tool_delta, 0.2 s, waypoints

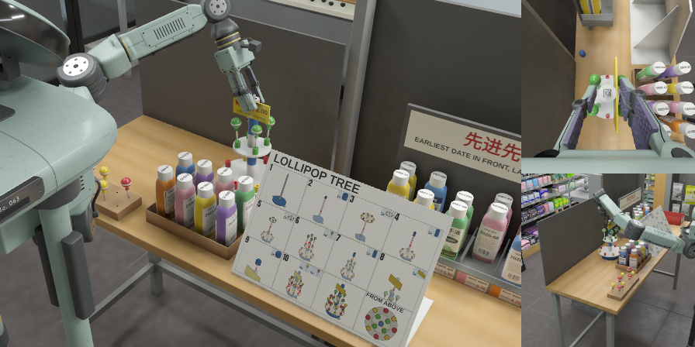R 9 669 1344, 42 86 -28, -55 0 -84, 38. Base. Camera 946, 2 55 83, 100 -4 0

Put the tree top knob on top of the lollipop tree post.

R511501475500499502506 B500500500
